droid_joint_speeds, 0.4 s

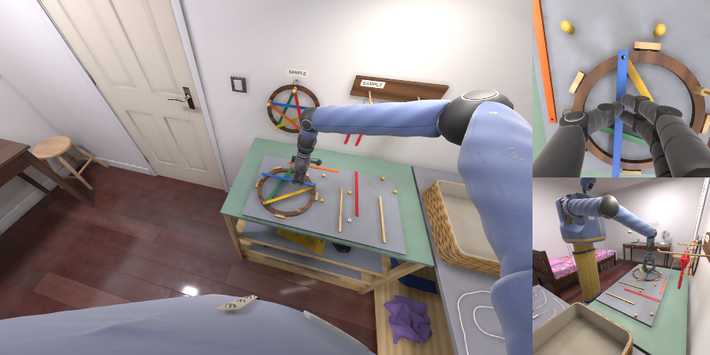R joints 85 13 -113 83 -65 -3 -20, 784 29 80, 0 1 -100, -100 -1 0, 0, tips 0 -8 176, 15 8 178, -15 8 178. Torso joints 877. Base. Camera 132 16 886, 60 17 -78, 27 -96 0

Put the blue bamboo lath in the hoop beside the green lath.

[-0.04, -0.02, -0.01, -0.06, 0.02, 0.00, -0.04, 1.00, 0.000, 0.000, 0.000, 0.000, 0.000, 0.000, 0.000, 0.000, 0.000, -0.002, 0.000, 0.000, 0.000]
